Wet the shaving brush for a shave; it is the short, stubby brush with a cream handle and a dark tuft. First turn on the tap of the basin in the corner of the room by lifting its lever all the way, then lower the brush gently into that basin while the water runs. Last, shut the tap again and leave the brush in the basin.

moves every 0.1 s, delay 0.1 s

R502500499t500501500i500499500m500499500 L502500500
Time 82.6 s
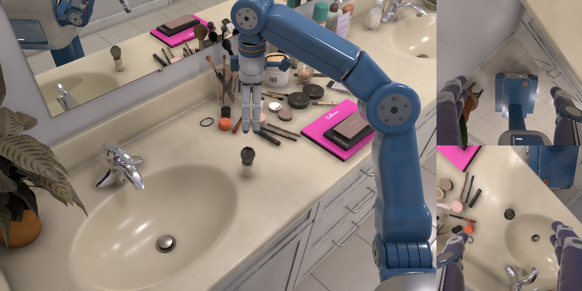C545 R519634416504600499493500400126t500425646i512574647m488574647e587609385 L480659270500600500507500600126t500575645i512426647m488426647e563606255

R502499499t500512500i500488500m500488500 L502499500
R501501498
R501501498t500511499i500489499m500489499
Rt500507499i500490499m500490499
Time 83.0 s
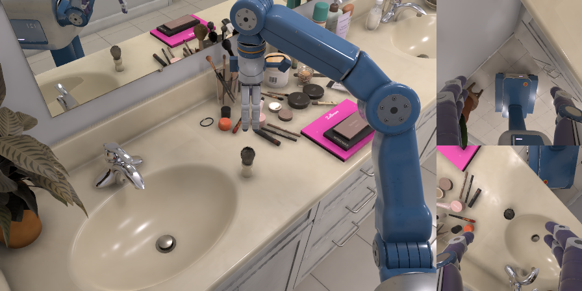C545 R519634416504600499493499400109t500436646i512563647m488563647e587609385 L480659270500600500507500600126t500575645i512426647m488426647e563606255

Rt500506500i500489500m500489500
Rt500506500i500488500m500488500 L503499500
Rt500506500i500488500m500488500
Rt500507500i500488500m500488500
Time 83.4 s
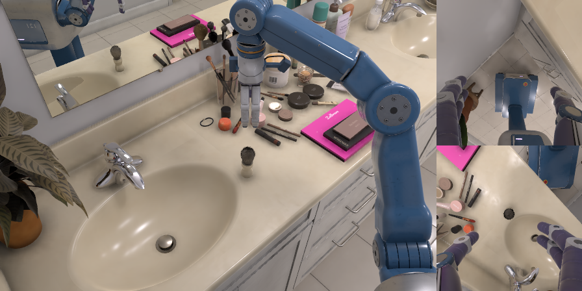C545 R519634416504600499493499400089t500443646i512550647m488550647e587609385 L480659270500600500507500600126t500575645i512426647m488426647e563606255

Rt500508500i500489500m500489500
R504500500t500509500i500495500m500495500
Rt500509500i500496500m500496500
Rt500509500
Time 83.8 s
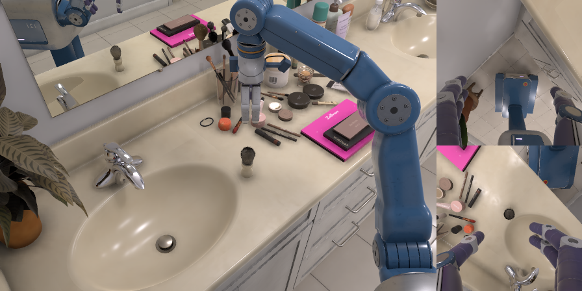C545 R519634416504600499493499400069t500453646i512539647m488539647e587609385 L480659270500600500507500600126t500575645i512426647m488426647e563606255

Rt500499500i500498500m500498500
Rt500508499i500490499m500490499
Rt500503500i500498500m500498500
R501500498t500512499i500493499m500493499
